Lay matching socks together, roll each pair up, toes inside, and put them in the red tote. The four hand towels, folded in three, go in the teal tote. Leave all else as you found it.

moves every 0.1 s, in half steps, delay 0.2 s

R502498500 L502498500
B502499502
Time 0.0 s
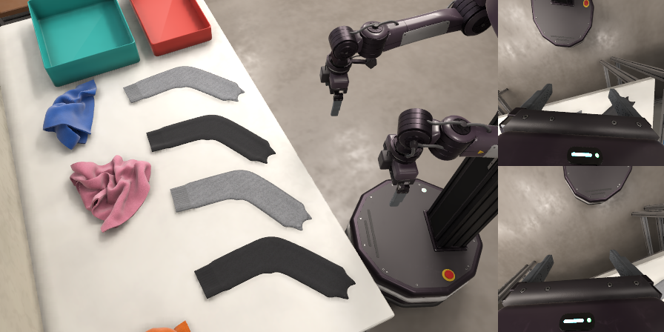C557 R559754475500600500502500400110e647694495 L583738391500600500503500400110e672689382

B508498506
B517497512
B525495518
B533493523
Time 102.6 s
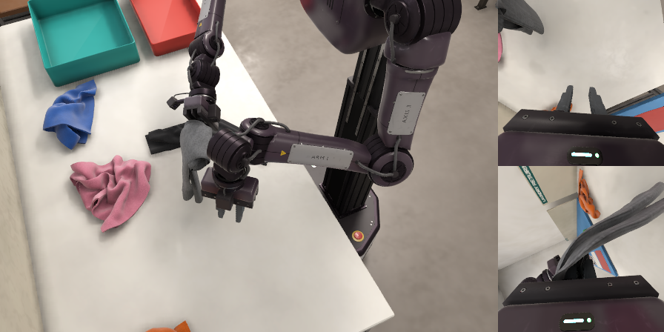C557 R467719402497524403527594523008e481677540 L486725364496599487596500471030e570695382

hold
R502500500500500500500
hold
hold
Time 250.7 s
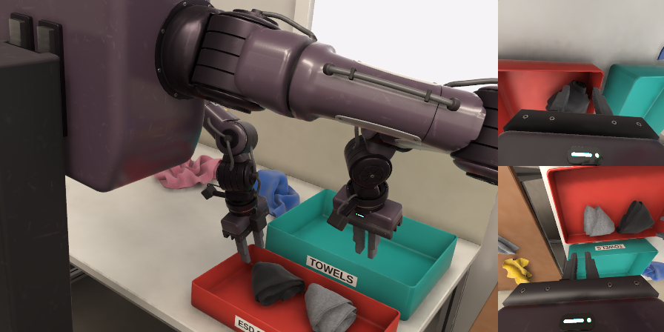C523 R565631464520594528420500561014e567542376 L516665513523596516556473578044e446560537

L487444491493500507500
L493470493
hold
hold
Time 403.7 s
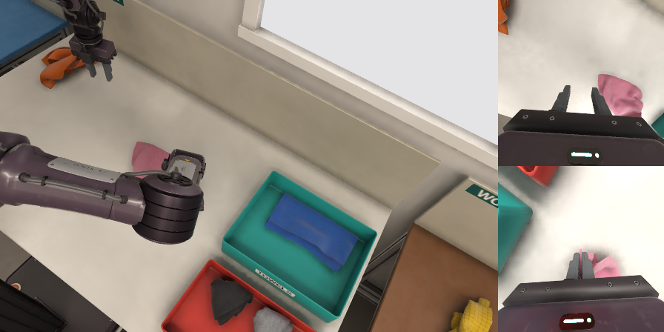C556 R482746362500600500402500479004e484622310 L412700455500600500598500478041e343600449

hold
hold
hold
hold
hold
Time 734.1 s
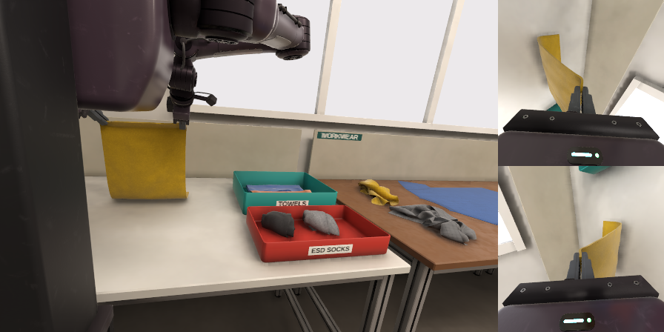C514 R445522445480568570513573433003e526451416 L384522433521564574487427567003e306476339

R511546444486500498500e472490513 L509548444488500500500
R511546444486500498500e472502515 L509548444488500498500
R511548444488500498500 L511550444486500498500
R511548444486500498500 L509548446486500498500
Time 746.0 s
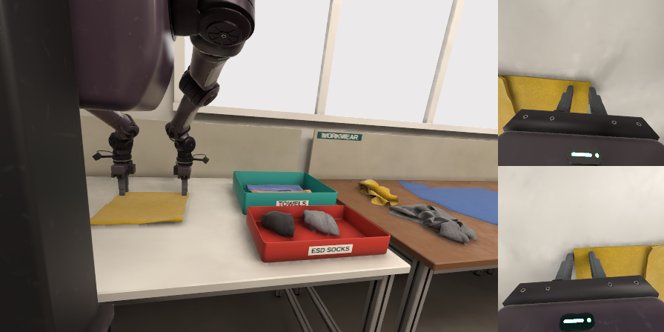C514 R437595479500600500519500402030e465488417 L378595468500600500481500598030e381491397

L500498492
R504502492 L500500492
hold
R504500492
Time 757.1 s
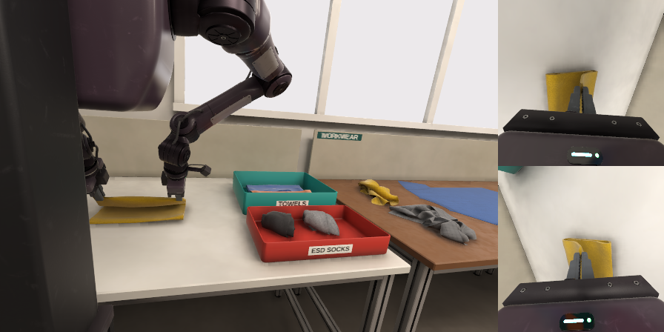C514 R447580428489583555516556418003e516477419 L388580417489583555484444581004e328476382

R502538488 L502538488e514518506
R500530492 L502530492e506518500
R500520494e494510498 L500522494e504516500
R502510496e504508496 Le502508500
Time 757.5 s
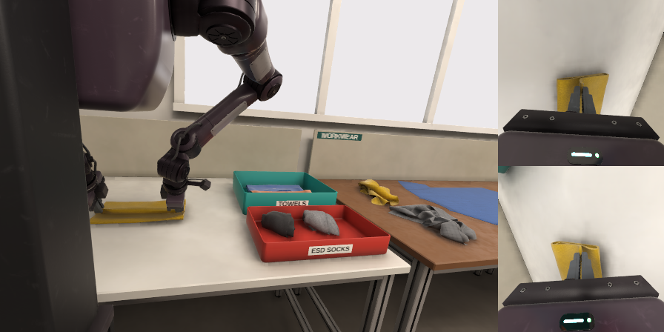C514 R448589426489582557515558420003e510480421 L388588414488582556484443580004e332479384

R502504498
L502498500
hold
hold
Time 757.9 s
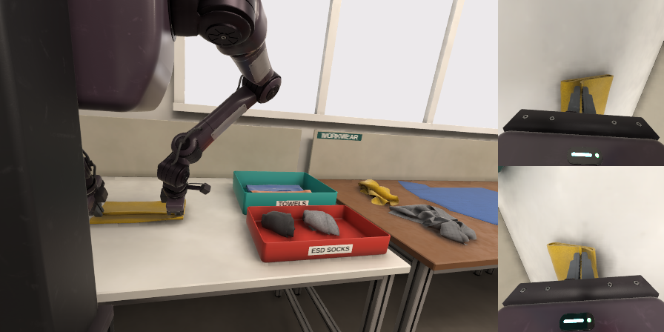C514 R448591425489582557515558420003e509481421 L388590414489582556484443580004e333481384

hold
R500500500
R498500502
R498502504
R500500502
hold
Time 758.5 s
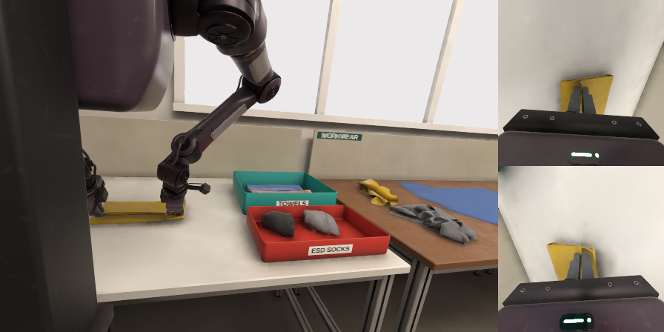C514 R448591426489582557515558420003e509481421 L388590414489582556484443580004e333481384

hold
R500500498500500500519 L500498498502500500518
hold
hold
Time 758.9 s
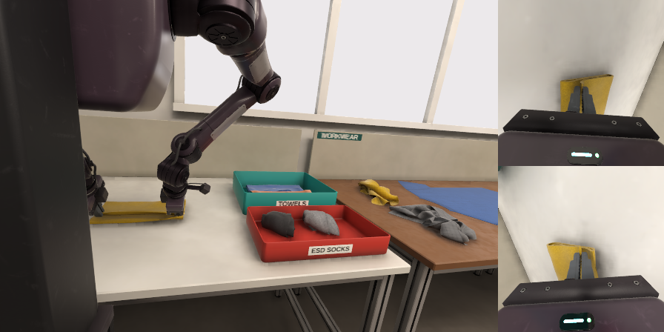C514 R448591426489582557515558420003e509481421 L388590414489582556484443580004e333481384

L500500498
hold
hold
hold
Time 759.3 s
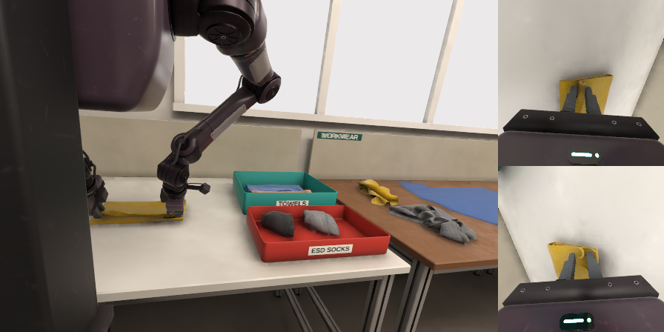C514 R447591426489582557515558420021e509481421 L388590414489582557484442580022e333481384

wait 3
R502496488498498500500 L500496490496500500500
R504490480496498500500 L502492484494500500500
R505486476494500498500 L504488482494500498500
R505482478494500498500 L504482484494500498500
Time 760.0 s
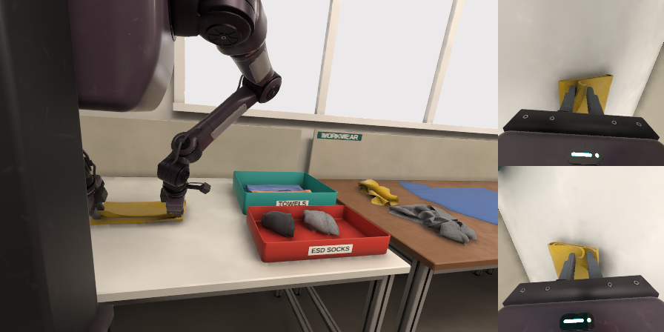C514 R448590425489582556516557419022e509481421 L388590413489583555484444581022e333481384

R504478480490500498500 L504478484490502498500
R502472484484500498500 L504474484486500498500
R500466486482500498500 L504466486482500498500
R500464488484500498500e516496494 L502464488482500498500
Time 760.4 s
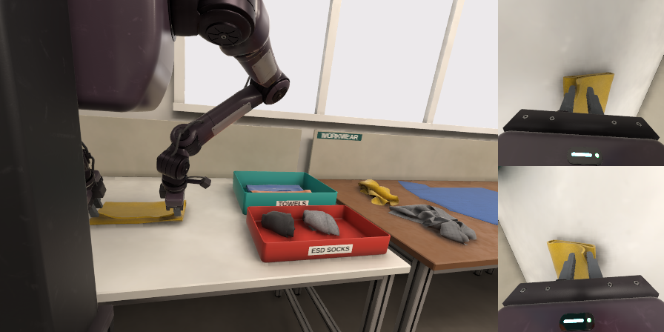C514 R449586421490586550517551416022e515482419 L389586409491586550484449585022e329482380

R502476492490500498500 L500476492
hold
hold
hold
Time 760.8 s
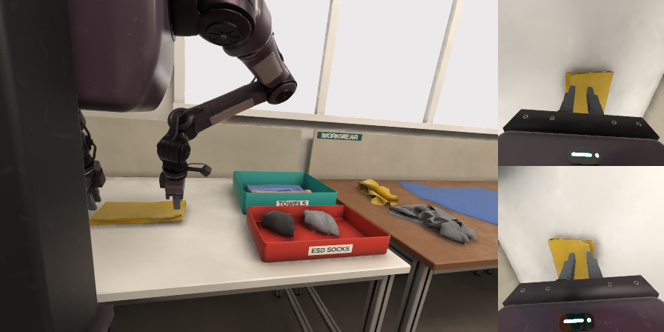C514 R449580419491591541518542411022e520482417 L390580407492591541483458589022e325482377

R498496500498506502540 L502496500496492496540
R498494502494516504500 L502492502494484494500
R498492506490524504500 L500490506492478492500
R496490508486528506500 L500490508490472490500
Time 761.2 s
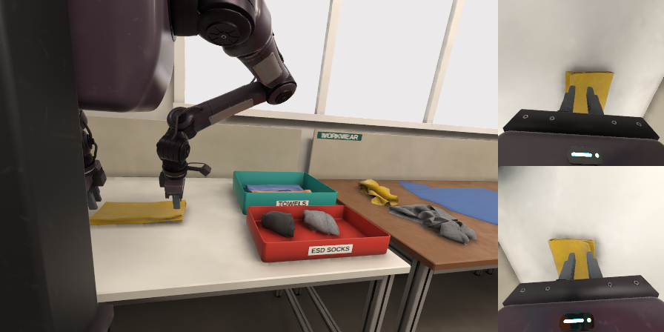C514 R449580419492591540512540409022e520482416 L390580408492592539476461589029e326483377

R494490508486532508500 L500490510490468488500
R496492508486534508500 L502492508490468488500
R496492508486532508500 L502494508488468488500
R496494508486532508500 L502494508488468488500e506496506
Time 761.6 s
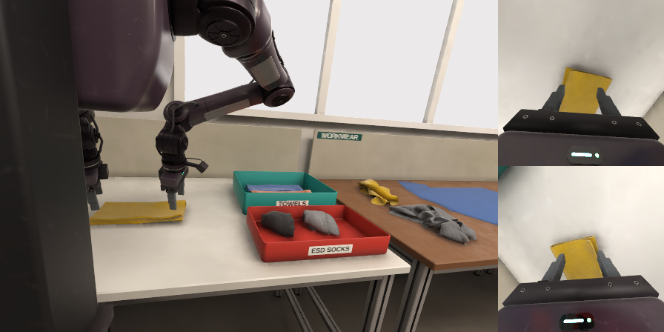C514 R448578421496595532491532406062e519484416 L390578410492595531456469584062e326484377

R496496508486532508500 L502496510490468488500
R496496508486532508500 L502496510490468488500
R496496508486532508500 L500498508488468488500
R496498508486532508500 L500498508488468488500
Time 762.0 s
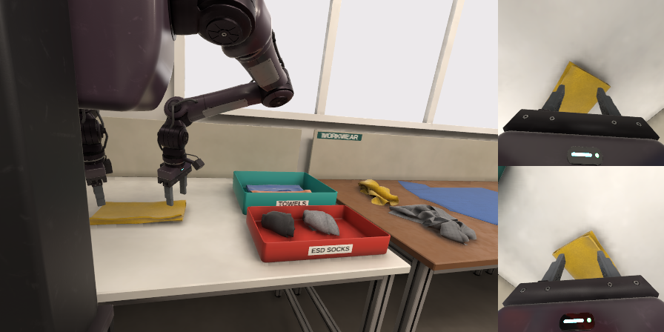C514 R447577424497597522466520408062e519484416 L390577412495598521434481573062e327484377

R496500508486532508500 L502498508490468488500
R498500508488532508500 L500500510490468490500
R498500510490532506500e498498502 L500502510492468490500
R498502510490532506500 L500502510494466490500
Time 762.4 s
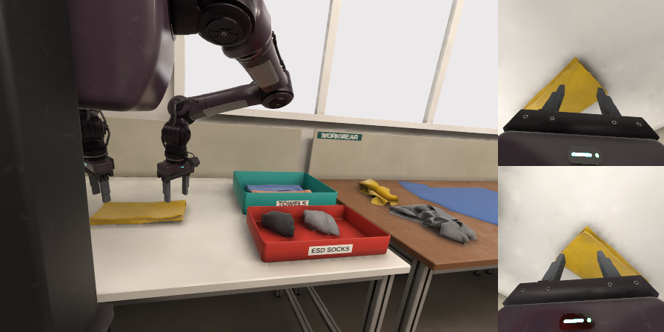C514 R446577426495599512444508418062e519485416 L390577415500599513417493555062e326485376

R496504510490534508500 L498506508494466490500
R496508508490534508500 L500508510492466490500
R498510508490534506500 L500510510492466490500
R498512510492534506500 L500510510494468492500
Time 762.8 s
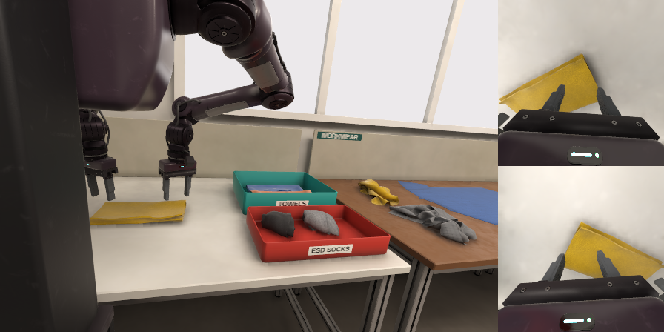C514 R445578428493600506424498435062e520486415 L390578417505600508405503532062e326486375

R496514510490534508500 L500514510494468492500e502506500
R496514510490534508500 L500514510494466490500
R498516510492534508500 L498516510492466490500
R498516510492532506500 L498516510492468490500
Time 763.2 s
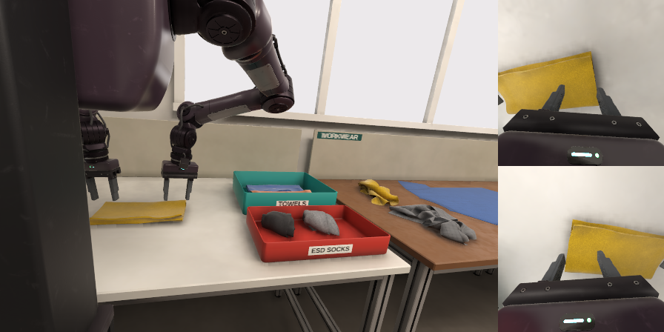C514 R444581431489599500410490457062e520488414 L390581420511599504401510507062e327489374

R498514506492526506500 L500514508496474492500
R498510504494518504500 L500510504498480494500
R500504502498510502500 L500504500498490498500
hold
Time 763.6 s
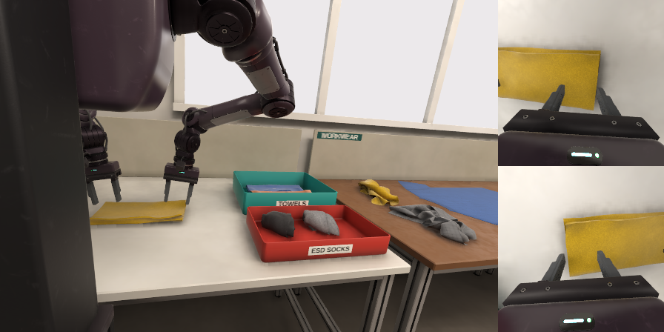C514 R444585433484599497404484479062e521491412 L390585422517599503403517484062e327491373

hold
hold
R500506498 L500508498
R500516496 L498518496
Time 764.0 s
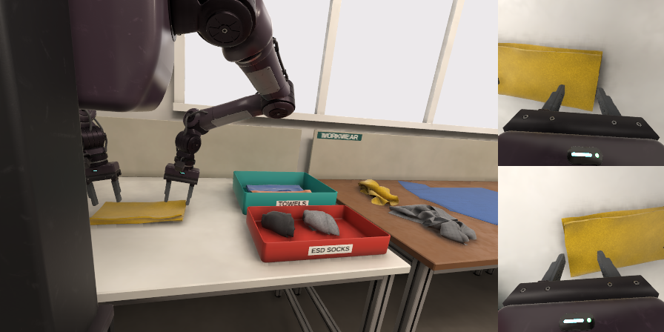C514 R443585433483599497403483482062e521492412 L390585422517598503403517481062e327492373

R500524494500498500500e492504502 L498524496
R500526496 L498526496502500500500
R500522498 L500524496
R502518498500500502500 L500518496
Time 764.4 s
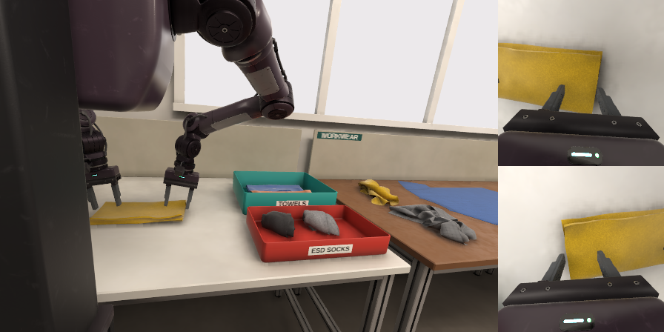C514 R443589433483599496403483481062e520493412 L389589422517598503403517481062e327493372

R502514498 L500514498
R500510498 L500512496
R500506498 L500510496
hold
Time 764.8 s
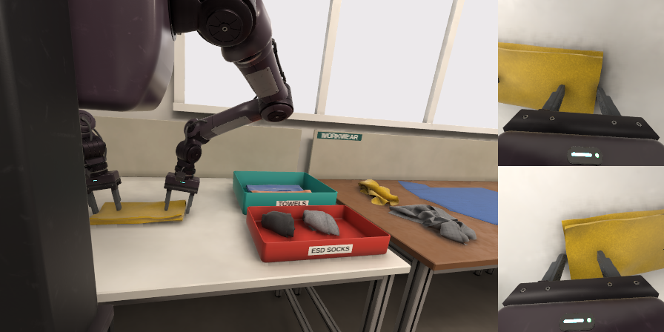C514 R444593433483598496404482481062e519494411 L389593422517598504403517481062e328495372

hold
R496500500500500502486 L504512496500500496486
R492502498500500504500 L506514496500500494500
R488502498500500506500 L508516496500500492500
R486502498 L510518496498500490500
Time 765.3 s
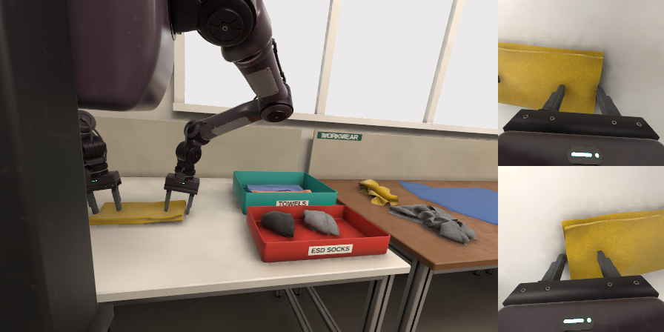C514 R444594433482598496404482481062e519495411 L389593422517598504403517481062e328495372

L510518496
R494502500500500502500 L508518496
R498502500
hold
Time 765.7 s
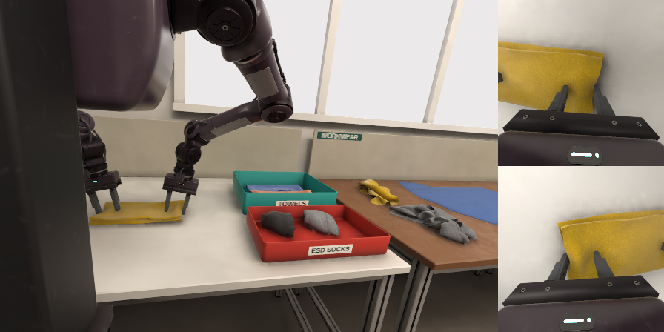C514 R442594432480598496404480481048e519495411 L390593423520598504404520481048e328495372

hold
hold
R496502500500502504490 L508518494500500494490
R496502500500502504490 L510518494500500492490
R494502500498500506490 L512520494500500490490
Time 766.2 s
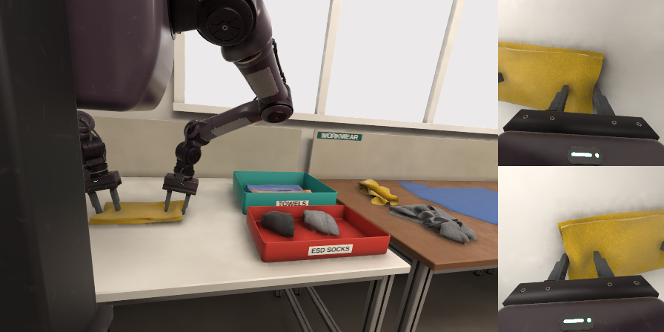C514 R442594432480598496404480481048e519495411 L390593423520598504404520481048e328496372

R492502500498500508500 L512522494500500490500
R490504500498500508500 L512522494500500490490
R494504498498500508495 L512522492500500490497
R494504498 L512524492500500490500
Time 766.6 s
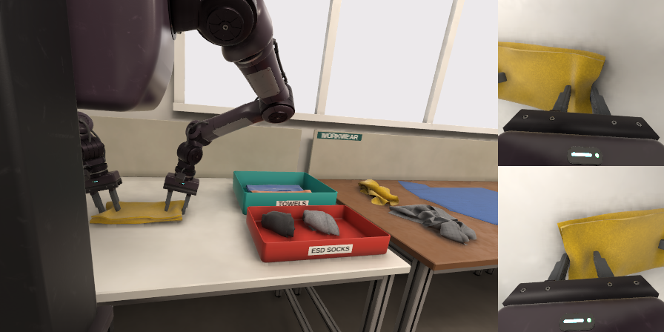C514 R441594432476597495405476482040e520495410 L391593423523597505405524481038e328496371

R494504498500500506500
hold
R496504500 L506524492498500496503
hold
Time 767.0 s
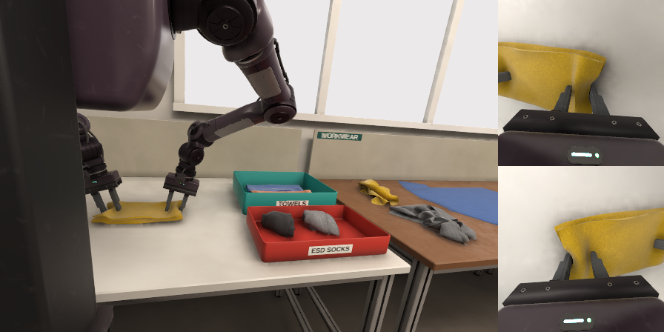C514 R440594432473596495406472482035e521496409 L392593423527596506406528481033e327496370

hold
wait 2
R494504500500500504490 L506526490498502494490
R490504498498498506500 L508528490500502492500
R488506498498498508500 L508530490500502492500
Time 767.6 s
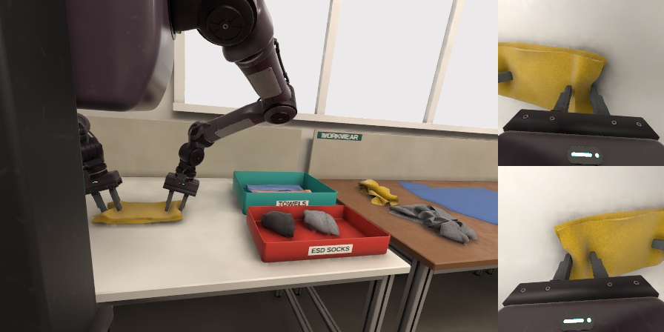C514 R440594432473596495406472482035e521496409 L393593423528596506406528481036e327496369

R486506498498498510500 L510532488498502492500
R494504500
R494504500500500502500
hold
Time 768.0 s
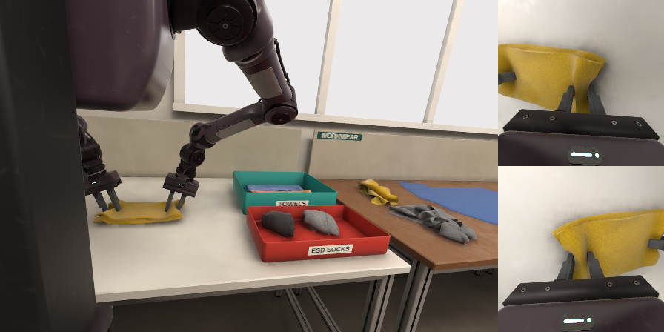C514 R439594432469595493407468482026e522496409 L393593423532595507407532483027e326497368

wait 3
R494504500500500502490 L506530488496500498490
R494504500500500502490 L506530488496500498490
R494504500500500502490 L506530488498500498490
hold
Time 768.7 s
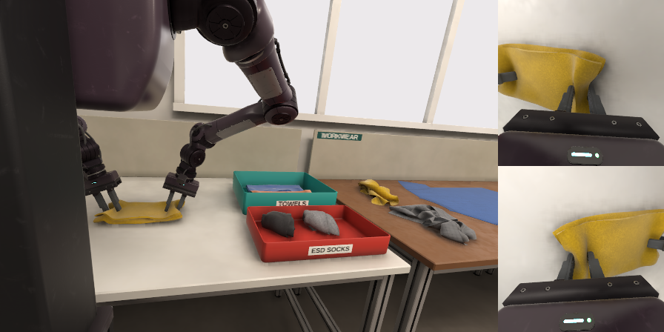C514 R439594432469595494407468482026e522496409 L393593423532594507407533482027e326497368

R500504500500500500491 L506530488496500498490
R502504498500500500491 L506528488496500498490
R502504498500500500491 L506528488498500500490
R502504498500500500492 L504528488498502500490
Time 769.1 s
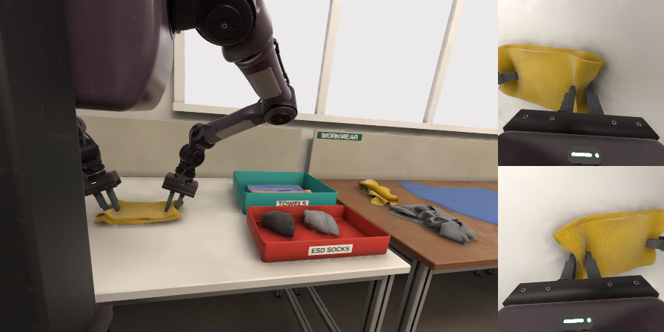C514 R438594432468594494407467481018e522496409 L393593423533594507408534482021e326497368

R504506500500500498493 L504530488496502500490
R504506500500500498493 L502528488496500500491
R504506498500500498493 L502528488496500502491
L500530488496500502493
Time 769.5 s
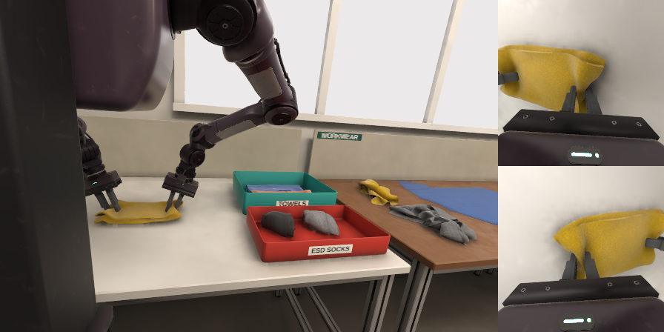C514 R438594432467594494408467481014e522496408 L394593423534594507408534483017e326497368

R504506498498500498493 L498528488496500502493
R504506498498500498494 L498528488498500502493
R504506498500500498494
L498528488496500502500
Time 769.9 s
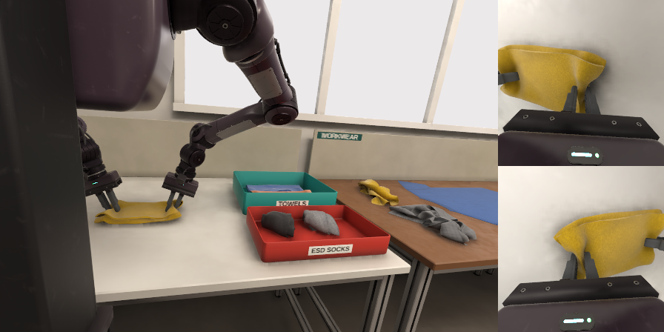C514 R438594432467594493408466481013e522496408 L394593423534594507408535483014e326497368

hold
hold
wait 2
R504504498 L498526488e510502510
R504500498498502496500 L498522488496500504500e510502510
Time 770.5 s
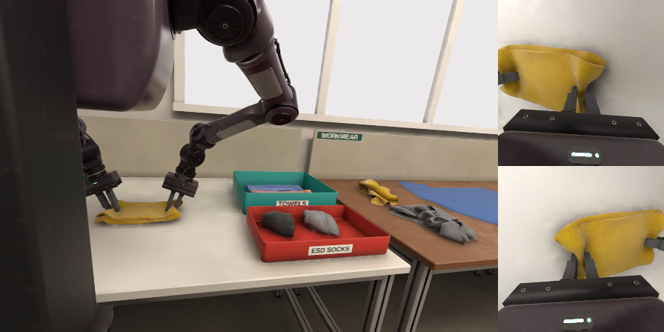C514 R438593432467594494408466481013e522496408 L394593423534594507408535482014e326497367

R504490498 L498512488496500506500
R504482498500500494500 L498502488494500508500
R504474498502500494500 L498490488496500508500
R502466498502502494500 L498476492498500508500
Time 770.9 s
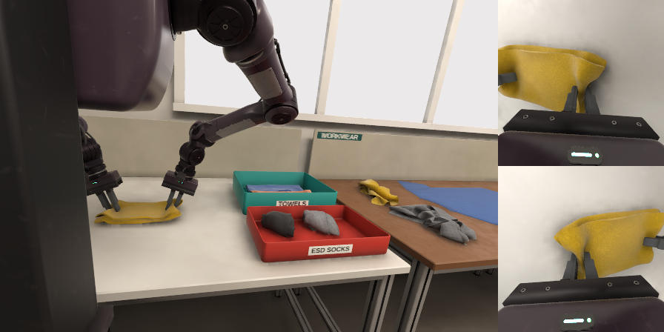C514 R438591432469595493407468482012e522496409 L394593423532595506407532482013e326496369

R502460498504502494500e500480512 L500464496500500506500
R500456500506500494500 L500456500502500506500
R500452502506500494500 L498452502504500508500
R500450502504500494500 L500448502504500508500
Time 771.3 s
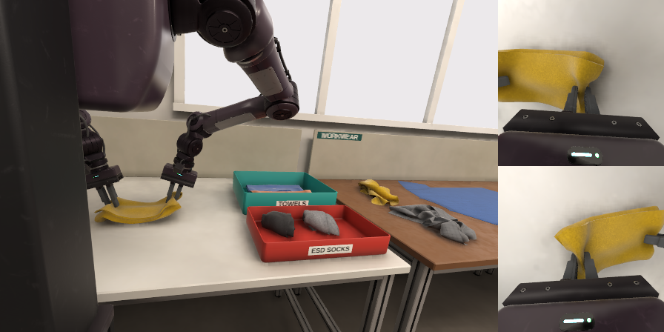C514 R438584432472596496406472482012e523493410 L394587422528596505406528482013e326494369

R500456502504500494500 L500456502504500508500
R500466500504500496500 L500466502502500506500
R500482498 L500482500
R500494500500500498500
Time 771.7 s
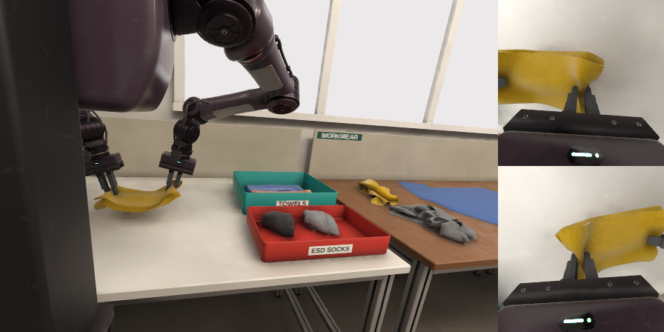C514 R438574433475597499405476481012e524489412 L394577423522597508404524482013e324491370

hold
hold
R502500498
hold
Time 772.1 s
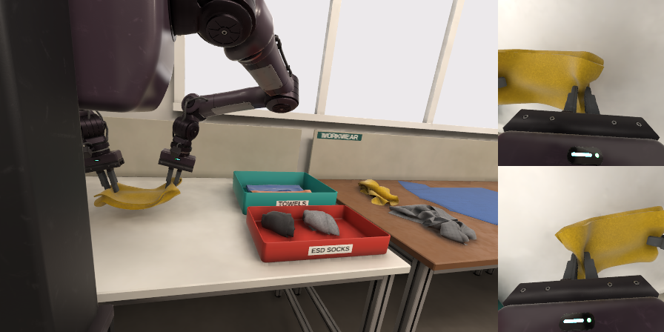C514 R438573433476597499405477481012e523488412 L394576423522597508404523482013e324490371

hold
R502500496
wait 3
R500490500502500498500 L500488500502500502500e502488508
R500480502504500498500 L500474502
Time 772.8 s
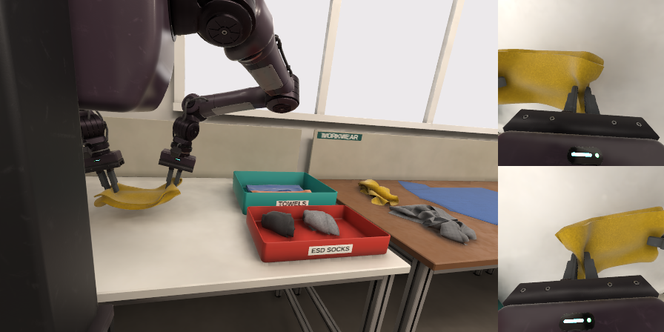C514 R438573433476597499405476481012e524488412 L394576423522597508404523482013e324490371

R498468506504500498500 L498460506502500504500
R498462508504500498500 L498450512504500504500
R496458512506500496500 L498448516504500504500
R496458518506498496500 L496452520504500504500
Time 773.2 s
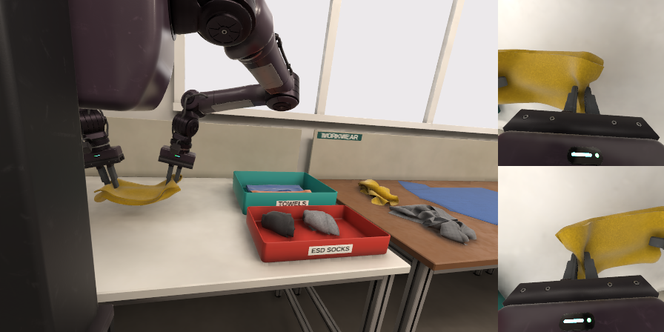C514 R438569434477597502405477481012e524486413 L394571424521597509404522483013e324487372

R495460522506498498500 L495456524506500504500
R495460524506500498500 L495458528506498506500
R493462530506500496500e482476518 L495458532504498506500e509468524
R493464536506500496500e479466522 L495462534504500506500e509458526
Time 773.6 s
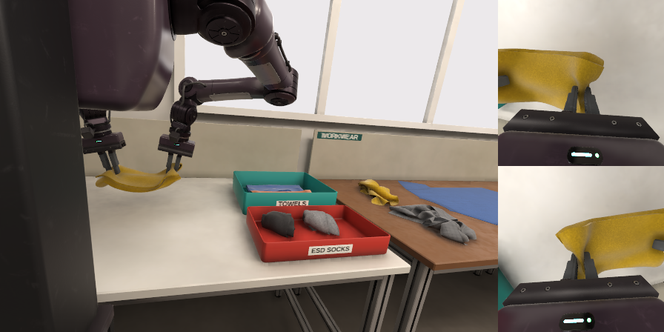C514 R437560438478597506404480479012e522483415 L393560429518597513403520483013e324483374

R495470532506502496500e482464518 L493472532504500504500e509470522
R495478524e486476512 L495482522504500504500e508486514
R498488510502500498500 L498488510
hold
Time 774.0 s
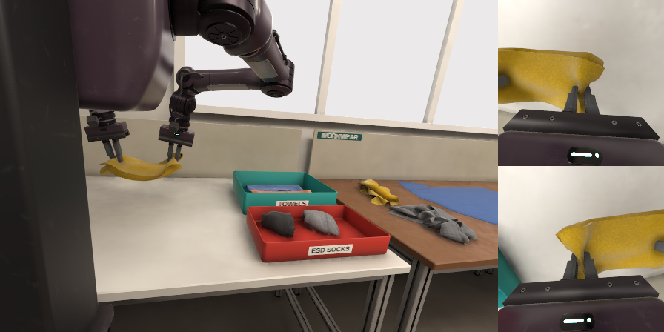C514 R435553445480598510404483479012e519476418 L392552437515598516403517483012e326476379

L500498498
hold
hold
hold
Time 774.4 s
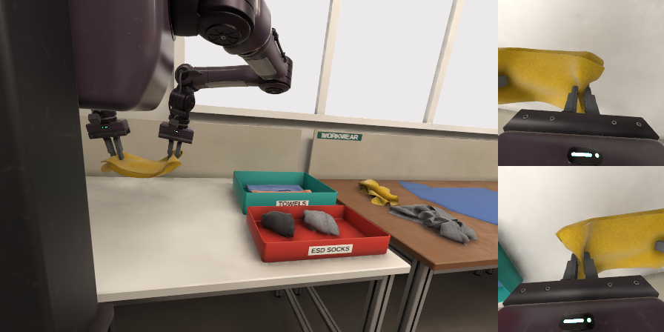C514 R435551447481598511404483479012e518475419 L392551438514598517403516484012e326475380

L498500498
hold
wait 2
B500498500
B500493500
